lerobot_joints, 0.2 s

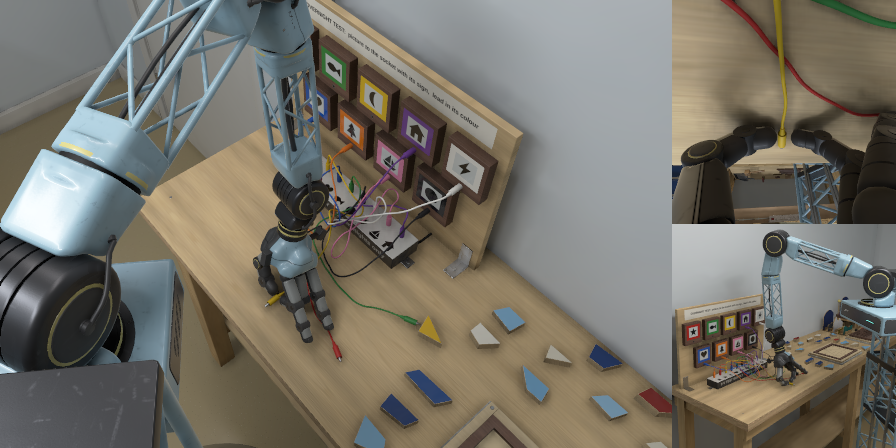R joints 31 68 -6 116 29 18 80, 376 -232 6, -25 23 -94, -80 -60 7, 16, tips 0 -21 157, 30 122 159, 0 19 160, -30 125 157. Torso joints 821. Base. Camera -302 -284 1156, 60 -6 -80, -10 -99 0
{"j1.pos": 31.4, "j2.pos": 68.2, "j3.pos": -6.2, "j4.pos": 116.4, "j5.pos": 28.5, "j6.pos": 17.6, "j7.pos": 80.4, "grip.pos": 11, "thumb_x.pos": 0.0, "thumb_y.pos": -20.8, "thumb_z.pos": 157.5, "index_x.pos": 30.3, "index_y.pos": 122.3, "index_z.pos": 159.0, "middle_x.pos": 0.0, "middle_y.pos": 18.7, "middle_z.pos": 159.8, "ring_x.pos": -30.3, "ring_y.pos": 124.8, "ring_z.pos": 157.0, "t1.pos": 821.1, "forward.pos": 0.0, "left.pos": 0.0, "turn_left.pos": 0.0}

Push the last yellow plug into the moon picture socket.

{"j1.pos": 32.7, "j2.pos": 68.2, "j3.pos": -5.5, "j4.pos": 116.4, "j5.pos": 28.3, "j6.pos": 17.5, "j7.pos": 79.5, "grip.pos": 11, "thumb_x.pos": 0.0, "thumb_y.pos": -20.8, "thumb_z.pos": 157.6, "index_x.pos": 30.3, "index_y.pos": 127.7, "index_z.pos": 152.6, "middle_x.pos": 0.0, "middle_y.pos": 18.6, "middle_z.pos": 159.9, "ring_x.pos": -30.3, "ring_y.pos": 124.9, "ring_z.pos": 157.1, "t1.pos": 820.9, "forward.pos": 0.0, "left.pos": 0.0, "turn_left.pos": 0.0}
